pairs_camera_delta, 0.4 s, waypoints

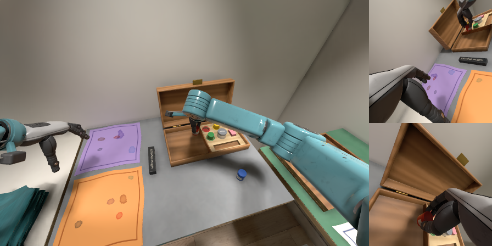R 46 19 602, -1 72 69, 27 -66 70, 22, tips 15 27 125, 21 65 126, 4 65 125. L -343 83 425, 0 72 69, -19 68 -71, 96, tips 15 12 123, 21 -106 124, 4 -106 125. Base. Head -14 43. Camera 523, 0 -73 -69

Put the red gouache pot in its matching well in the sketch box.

R: position x=+57 y=-38 z=+48 rotation rx=-0.3 ry=+10.5 rz=+9.7 grip=-14 thumb thumb_x=+2 thumb_y=+16 thumb_z=-4 index index_x=-1 index_y=-11 index_z=-3 middle middle_x=+0 middle_y=-4 middle_z=-2 | L: position x=+0 y=+0 z=+0 rotation rx=-0.1 ry=+0.0 rz=+0.0 | base forward=+0 left=+0 turn_left=+0.0
